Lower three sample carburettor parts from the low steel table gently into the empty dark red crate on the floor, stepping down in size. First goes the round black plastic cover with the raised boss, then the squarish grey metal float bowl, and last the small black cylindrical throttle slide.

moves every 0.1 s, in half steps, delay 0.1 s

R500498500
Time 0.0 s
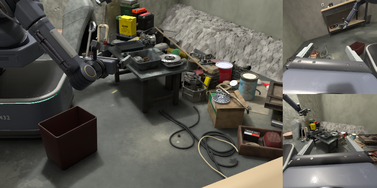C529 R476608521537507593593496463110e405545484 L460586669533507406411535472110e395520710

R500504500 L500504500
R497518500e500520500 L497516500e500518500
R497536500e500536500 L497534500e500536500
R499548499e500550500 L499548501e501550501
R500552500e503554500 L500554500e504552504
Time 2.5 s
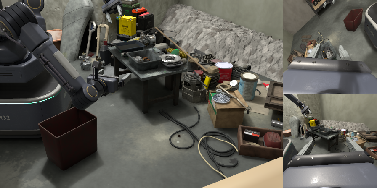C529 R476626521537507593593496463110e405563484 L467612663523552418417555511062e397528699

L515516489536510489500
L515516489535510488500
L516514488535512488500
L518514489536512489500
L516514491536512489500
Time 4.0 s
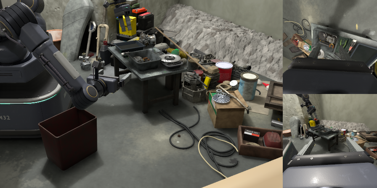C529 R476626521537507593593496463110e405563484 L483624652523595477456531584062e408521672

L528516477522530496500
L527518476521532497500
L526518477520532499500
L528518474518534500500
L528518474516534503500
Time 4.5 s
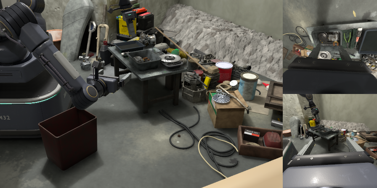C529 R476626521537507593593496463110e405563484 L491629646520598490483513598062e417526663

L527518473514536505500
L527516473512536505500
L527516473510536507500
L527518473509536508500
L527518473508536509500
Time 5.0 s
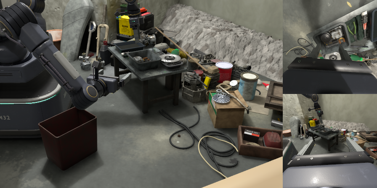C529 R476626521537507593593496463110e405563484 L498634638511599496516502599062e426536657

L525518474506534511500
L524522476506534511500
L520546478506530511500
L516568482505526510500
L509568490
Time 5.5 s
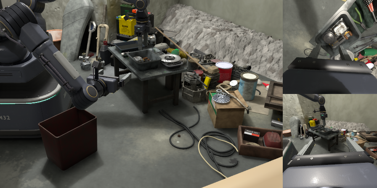C529 R476626521537507593593496463110e405563484 L504645632500600500543500590062e436552651

L505546497500504500500
L500524500
hold
L499498501500500500500
L500498500
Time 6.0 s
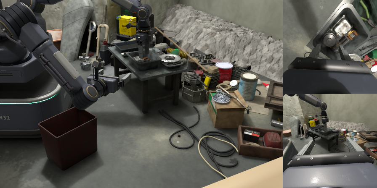C529 R476626521537507593593496463110e405563484 L505651632500600500545500589062e438557650

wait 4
L499498501
L499496501
hold
L499498501
hold
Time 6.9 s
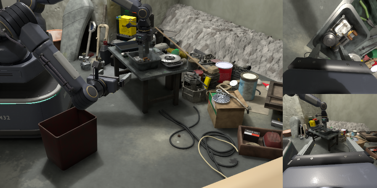C529 R476626521537507593593496463110e405563484 L505651632500600500545500589062e438557650

hold
L497508500500496500500
L494518500500490500500
L494536500500490500500
L497548500499492499500
L497552500
L497544500
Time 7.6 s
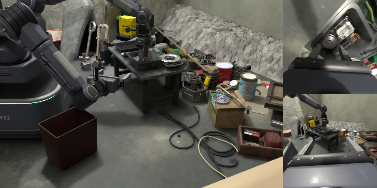C529 R476626521537507593593496463110e405563484 L504659631500600500539500592062e439562649

L499532501
L501522501500500500500
L502512504
L502504507500500500510
hold
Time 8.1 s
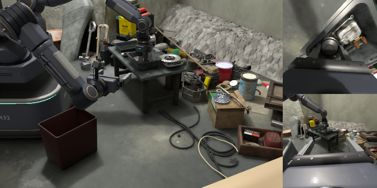C529 R476626521537507593593496463110e405563484 L504666632500600500539500592062e440566649

hold
hold
hold
hold
hold
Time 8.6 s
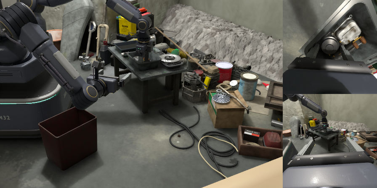C529 R476626521537507593593496463110e405563484 L505666632500600500539500592072e440566649

L500504500
L500508500
L497512500
L497510500
hold
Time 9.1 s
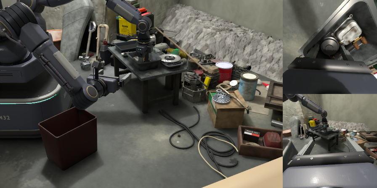C529 R476626521537507593593496463110e405563484 L505668632500600500539500592072e441567649

L500504500
L500500500500500500496
hold
hold
hold
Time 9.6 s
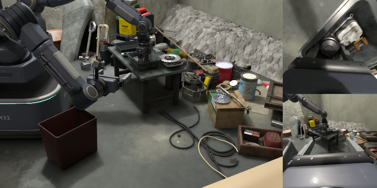C529 R476626521537507593593496463110e405563484 L505669632500600500539500592072e441568649

hold
L499500501500500500496
hold
L499500501500500500496
hold
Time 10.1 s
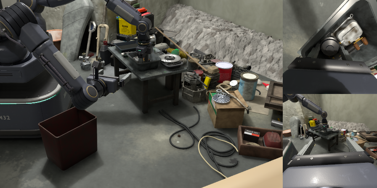C529 R476626521537507593593496463110e405563484 L505669632500600500539500592066e441568649

hold
hold
hold
L500478500
L500452500
L500420500
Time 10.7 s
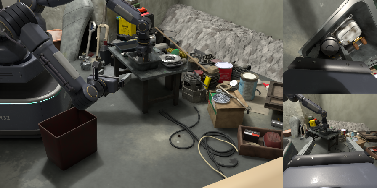C529 R476626521537507593593496463110e405563484 L505664632500600500539500592066e440565649

L496406499499500499500
L479402484495494493500
L457420470492486488500
L435450455489478482500
L424482450486474480500
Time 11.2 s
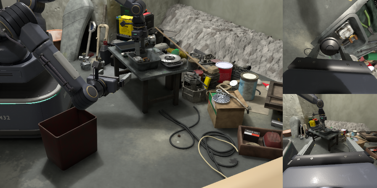C529 R476626521537507593593496463110e405563484 L497644627508600496530502595066e431542651

L418500445485474478500
L416506444485472478500
L416516444486470480500
L415526445488468484500
L416544449489466488500
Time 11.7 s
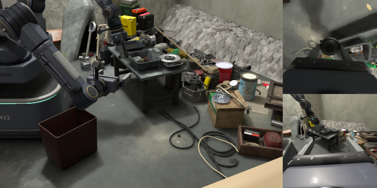C529 R476626521537507593593496463110e405563484 L475647612529595488505511599066e418527639

L422560455491464495500
L433576464495462503500
L442590469496462510500
L453600477499466516500
L462606482500470521500
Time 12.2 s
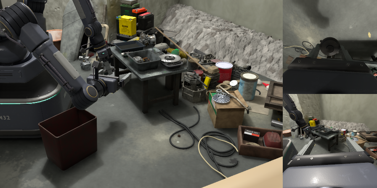C529 R476626521537507593593496463110e405563484 L459668603528596494472514595066e417539613

L470608489500472524500
L477610493500472527500
L481608494501474525500
L483608495501478523500
L484612497501482520500
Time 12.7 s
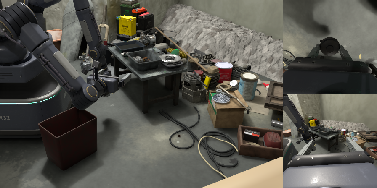C529 R476626521537507593593496463110e405563484 L453698600507600500448504585066e428564608

L490610496501488514500
L494608497499494507500
L496598499499498501500
L499576501
L500548500
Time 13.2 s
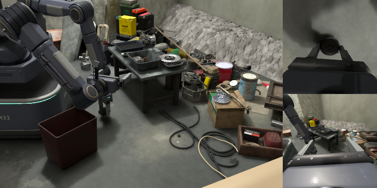C529 R476626521537507593593496463110e405563484 L451724600500600500443499582066e431590608

L501532499
L500524500
hold
L500502500
L500498500
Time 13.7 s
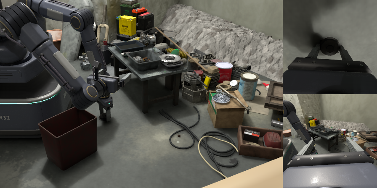C529 R476626521537507593593496463110e405563484 L451730600500600500443500582066e430596608

hold
L500498500500498500510
hold
hold
hold
hold
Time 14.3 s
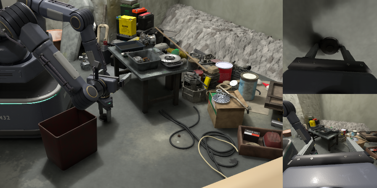C529 R476626521537507593593496463110e405563484 L451729600500600500442500582076e430596608

hold
L500494500
L500476500
R499498501499500499468 L500452500500500500496
R499504507493502502500 L503424500499500499500
R497512516485506505500 L503404500497496497500
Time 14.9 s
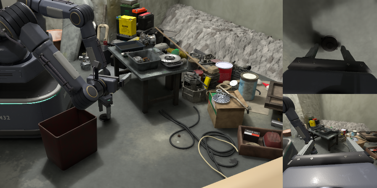C529 R476626521538509592593496463110e405562484 L451721600500600500442500582076e431587608

R494520524476508508500 L504392498494488492500
R493526529471510509500 L504394498491480486496
R493530532465510509500 L506392500488474481500
R492532530464510511500 L507394501486472480496
R492532530464512511500 L508394500486472480500
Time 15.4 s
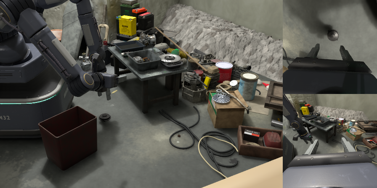C529 R474634528544535583590493456078e404550489 L452692600514599492429516569065e428558612

R492532530464512511500 L510394501486472480500
R490530529465512512500 L509394502486472480500
R490532532465512512500 L512396505486470480500
R489534533465512512500 L516398512483470483500
R488536538465510512500 L519402517484468485497
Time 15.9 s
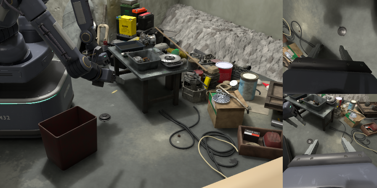C529 R472643536546563563585487450078e404539497 L455665601534593486419537545065e418535620

R487536539465510512500 L524412527484468491500
R485540540465512515500 L529418531483468495500
R484542545465512515500 L535430542482468500500
R483544549467512516500 L537440549482468505500
R479550556467510519500 L543452554481468510500
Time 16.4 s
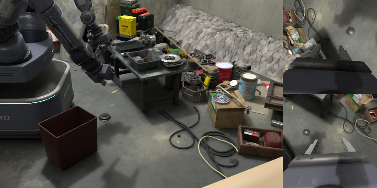C529 R469654548542583536582482446078e410537505 L463645610542589483411544514062e411521635

R477554562467512519500 L546464560480470514500
R474558571469512520500 L547478564480474517500
R472562577473512521500 L549486565480476520500e519512565
R472564582477510523500 L550494567480478522500
R472564582481510521500 L549500568480478525500
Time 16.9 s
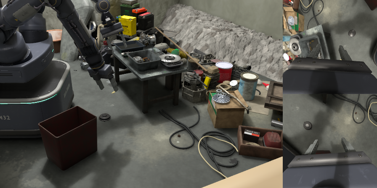C529 R462670567527596510580483443078e428548522 L476640627532591475405529485062e413522652

R472562582484508521500 L548502567480480525500
R474562584490508520500 L550502567480480525500
R472564588494508522500 L553502569480480525500
R472562585498508520500 L549504565480480522500
R475570579501506517500 L543522560481482521500
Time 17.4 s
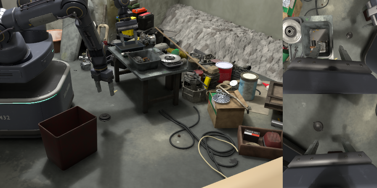C529 R455687589508600500578493438078e440566543 L489641645516591463407502464062e423533662

R480578568501504514500 L535540548484484518500
R486588546500504508500 L523548528489490512500
R492590527502502504500 L509540511496496504500
R498574511 L501524501
R500550503 L500508500
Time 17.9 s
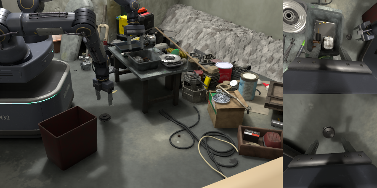C529 R451709600500600500577500436078e443587554 L495651652511589456410490457062e431546666

R500524500
R500508500500500500500
hold
hold
hold
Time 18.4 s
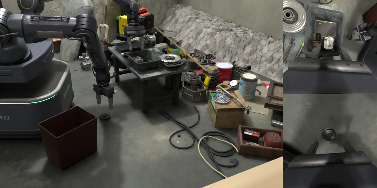C529 R451712600500600500577500436078e443590554 L495651651511589457410490457062e431546666

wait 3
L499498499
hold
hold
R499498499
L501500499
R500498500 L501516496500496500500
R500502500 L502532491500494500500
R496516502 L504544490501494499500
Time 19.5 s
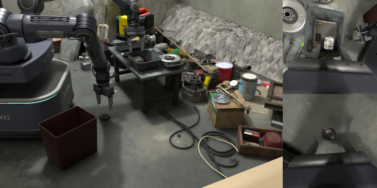C529 R451712600500600500577500436078e443590554 L495654651512589457411490455062e432548666

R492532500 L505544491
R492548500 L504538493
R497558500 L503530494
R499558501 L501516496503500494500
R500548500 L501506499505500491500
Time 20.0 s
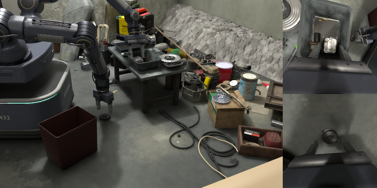C529 R450724600500600500577500436078e441601557 L496663649514590458411492454062e435553666

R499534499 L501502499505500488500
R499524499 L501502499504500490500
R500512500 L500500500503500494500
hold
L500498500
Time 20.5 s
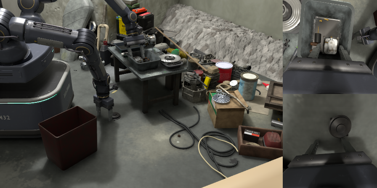C529 R450730600500600500577500436078e440606558 L496664649520590461411500454062e434552666

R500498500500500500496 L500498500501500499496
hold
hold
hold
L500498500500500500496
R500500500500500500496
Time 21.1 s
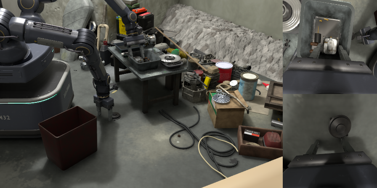C529 R450730600500600500577500436074e440606558 L497664649520590461411500454055e434551666

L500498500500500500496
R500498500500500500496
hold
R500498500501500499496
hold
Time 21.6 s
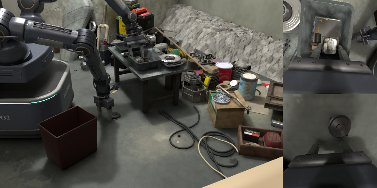C529 R450730600500600500577500436062e440606558 L497664649520590461411500454055e434552666

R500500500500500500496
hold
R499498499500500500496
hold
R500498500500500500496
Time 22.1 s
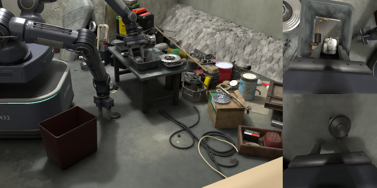C529 R450730600500600500577500436054e440606557 L497664649520590461411500454055e434552666

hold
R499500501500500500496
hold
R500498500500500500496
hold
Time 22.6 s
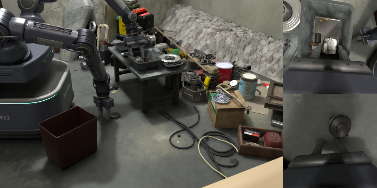C529 R450730600500600500577500436042e440606558 L497664649520590461411500454055e434552666

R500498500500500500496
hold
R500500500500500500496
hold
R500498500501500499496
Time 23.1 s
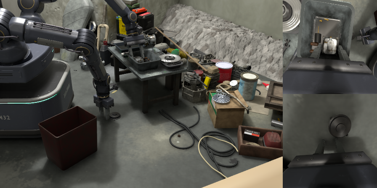C529 R450730600500600500577500436034e440606558 L497664649520590461411500454055e434552666

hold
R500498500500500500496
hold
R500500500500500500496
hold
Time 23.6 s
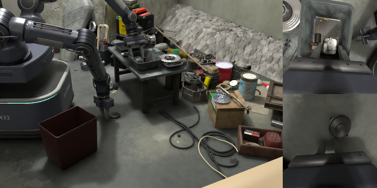C529 R450730600500600500577500436022e440606557 L497664649520590461411500454055e434552666

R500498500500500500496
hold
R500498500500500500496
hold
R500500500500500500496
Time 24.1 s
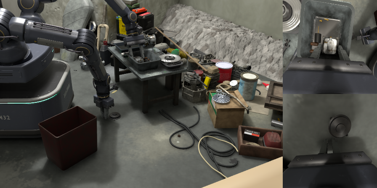C529 R450730600500600500577500436014e440606557 L497664649520590461411500454055e434552666

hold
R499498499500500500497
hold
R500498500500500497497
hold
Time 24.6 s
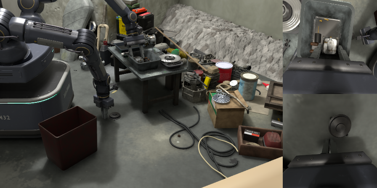C529 R450730600500600500577500436000e440606558 L497664649520590461411500454055e434552666

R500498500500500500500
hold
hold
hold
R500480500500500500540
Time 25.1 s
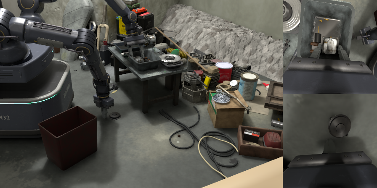C529 R450730600500600500577500436000e440606558 L497664649520590461411500454055e434552666

R501462501500500500540
R516452503500500500540
R529454507500500500540
R544464510500500500540
R553478513500500500540
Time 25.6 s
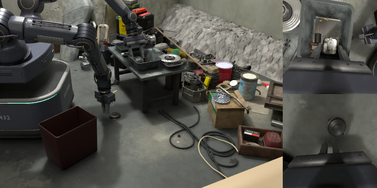C529 R454720601500600500577500436028e442599556 L497664649520590461411500454055e434552666

R549486511500500500540
R536490508500500500531
R520494505
R509498502
hold
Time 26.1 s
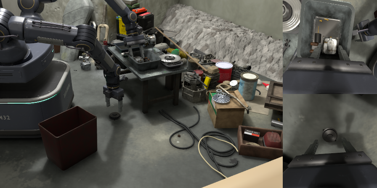C529 R464718603500600500577500436081e441601556 L497664649520590461411500454055e434552666

hold
hold
R500516500
R500536500
R499548501
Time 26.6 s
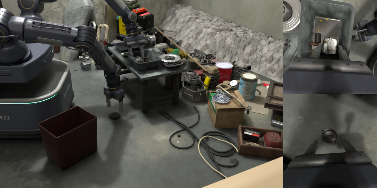C529 R464722603500600500577500436081e441605557 L497664649520590461411500454055e434552666

R501546501
R501538501
R500528500
hold
R500504500
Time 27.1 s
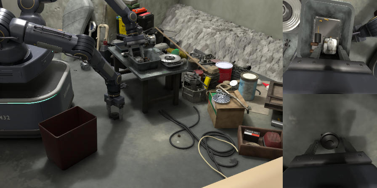C529 R464730603500600500577500436081e438613559 L497664649520590461411500454055e434552666

hold
R500500500501500499496
hold
hold
hold
R500500500500500500496
